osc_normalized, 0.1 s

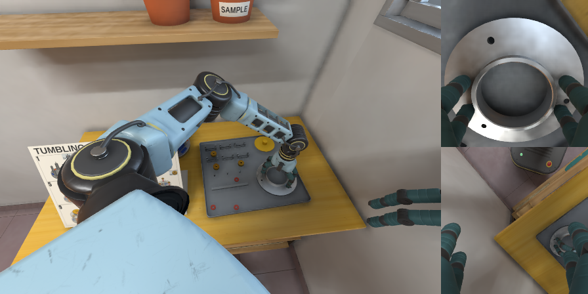R 402 -99 1161, 0 0 -100, -29 96 0, 112, tips 19 -66 131, 19 66 131, -19 66 131, -19 -66 131. L 523 190 846, 0 0 -100, 21 -98 0, 94, tips 19 55 131, 19 -55 131, -19 -55 131, -19 55 131. Base. Head 49 50. Camera 105 59 1468, 42 49 -77, 76 -65 0

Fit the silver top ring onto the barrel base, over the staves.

[0.000, 0.000, 0.000, 0.000, 0.000, 0.000, -1.00, 0.000, 0.000, 0.000, 0.000, 0.000, 0.000, 0.000, 0.000, 0.000, 0.000, 0.000, 0.000, -0.002, -0.001, 0.003, 0.000, 0.000, 0.000, -0.58, -0.006, -0.026, 0.000, 0.000, 0.030, 0.001, 0.000, 0.029, -0.001, 0.000, -0.029, -0.002, 0.000, 0.000, 0.000, 0.000, 0.000]
